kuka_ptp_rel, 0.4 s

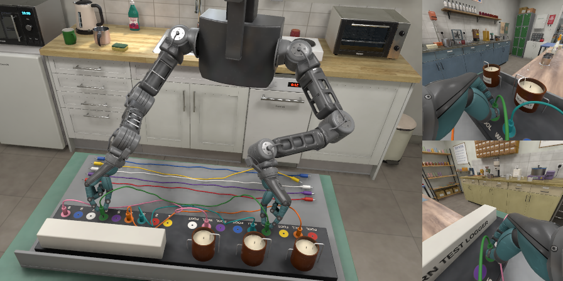R joints 47 20 -34 70 5 -69 97, 769 -247 95, 48 31 -82, 51 -86 -3, 2, tips 15 35 124, 16 59 125, 7 45 62, -10 43 56. L joints 48 39 -57 96 10 -86 126, 666 264 91, 54 -16 -83, -34 -94 -4, 2, tips 16 -35 124, 16 -59 125, 6 -45 63, -10 -44 55. Torso joints 492. Base. Camera 1387 269 899, -78 -21 -59, -28 96 3

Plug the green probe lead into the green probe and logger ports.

R: PTP_REL {A1 -0.16, A2 -0.11, A3 -0.06, A4 -0.24, A5 -0.18, A6 0.31, A7 0.15}
R: GRIP(0.3)
L: PTP_REL {A1 -0.24, A2 -0.13, A3 -0.10, A4 -0.29, A5 -0.26, A6 0.32, A7 0.18}
L: GRIP(0.2)
